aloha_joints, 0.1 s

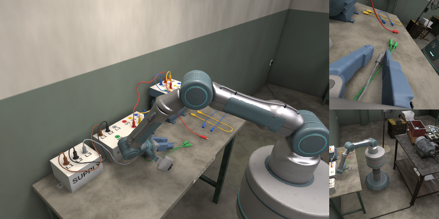R joints -48 66 80 -42 92 -25, 469 246 25, 7 -92 -39, -100 -9 1, 28. Torso joints 179. Base. Camera -196 765 731, 70 -50 -52, -56 -83 4
[-0.845, 1.156, 1.390, -0.727, 1.602, -0.429, 0.31, 0.179, 0.000, 0.000, 0.000]

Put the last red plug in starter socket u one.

[-0.845, 1.166, 1.385, -0.728, 1.597, -0.426, 0.31, 0.179, 0.000, 0.000, 0.000]
